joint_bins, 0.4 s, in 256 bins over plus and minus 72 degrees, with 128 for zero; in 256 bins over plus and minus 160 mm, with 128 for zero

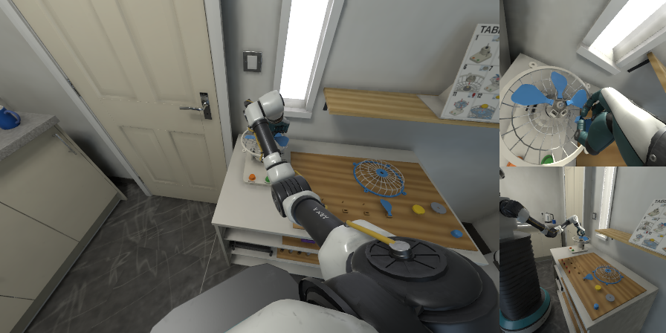R joints 45 14 69 -14 -93 43, 589 -414 195, -10 6 -99, 58 -81 -11, 1, tips 19 35 107, 20 57 108, 7 46 63, -11 43 56, -22 42 51. Torso joints 385. Base. Head -26 47. Camera 72 -39 705, 60 -30 -74, -44 -90 1

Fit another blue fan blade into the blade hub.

142 122 101 114 127 156 0 128 128 128 128 128 128 128 128 128 128 128 128 128 128 128 128 128 128 128 128 128
